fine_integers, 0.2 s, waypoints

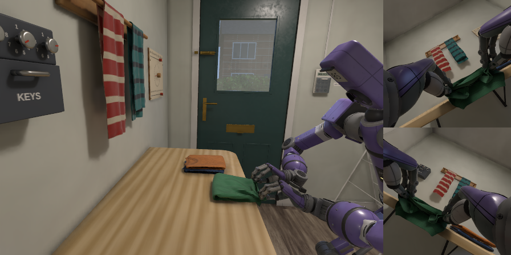R 512 -67 29, 89 21 -41, 40 7 91, 0, tips 13 42 124, 21 52 126, 4 54 127, -12 50 122. L 520 59 30, 89 -19 -41, -40 6 -91, 0, tips 13 -41 124, 23 -52 126, 4 -51 125, -13 -50 122. Base. Camera 760 788 449, 5 -98 -21, -100 -6 2
51186,-6686,2883,13757,17009,11224,0,1292,4176,12376,2132,5155,12572,378,5404,12674,-1224,5000,12170,51961,5896,2962,-13939,16868,-11120,0,1268,-4119,12431,2292,-5229,12609,395,-5140,12528,-1273,-5044,12196,0,0,0

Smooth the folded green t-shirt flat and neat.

51192,-6643,3066,13748,17013,11221,204,1553,3657,12426,2082,5730,12470,413,5599,12560,-1224,5617,12173,51960,5886,2968,-13938,16868,-11123,32,1484,-3857,12404,2180,-5535,12553,402,-5562,12532,-1273,-5562,12208,-8,2,-1
